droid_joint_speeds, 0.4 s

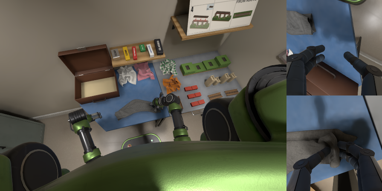R joints 10 -20 101 45 -71 94, 364 -187 25, 6 6 -100, -45 -89 -8, 14, tips 0 -16 145, 12 15 146, -12 15 146. L joints 15 -20 113 -15 -84 -88, 370 270 86, 26 -36 -90, -17 89 -41, 42, tips 0 30 145, 12 -29 147, -12 -29 146. Torso joints 756. Base. Camera 89 -14 939, 40 -10 -91, -24 -97 0

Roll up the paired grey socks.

[0.03, -0.01, 0.01, 0.00, -0.01, -0.01, 0.77, 0.000, -0.005, -0.001, 0.000, 0.005, -0.002, 0.000, 0.006, -0.001, 0.00, 0.00, 0.00, 0.00, 0.00, 0.00, 0.67, 0.000, 0.000, 0.000, 0.000, 0.000, 0.000, 0.000, 0.000, 0.000, 0.000, 0.000, 0.000, 0.000]
